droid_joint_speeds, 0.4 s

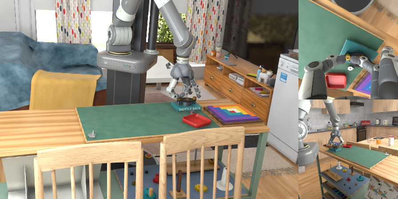R joints -45 26 16 114 -22 47 -92, 314 444 907, 0 0 -100, -84 55 0, 10, tips 0 -19 158, 30 108 170, 0 15 160, -30 107 170. Torso joints 743. Base. Camera 1933 750 1494, -90 -26 -35, -29 95 6

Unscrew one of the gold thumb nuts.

[0.37, 0.06, 0.44, 0.01, -0.33, 0.04, -1.81, 1.00, 0.000, 0.000, 0.000, 0.000, 0.000, 0.000, 0.000, 0.000, 0.000, 0.000, 0.000, 0.000, 0.001, 0.000, 0.000, 0.000]
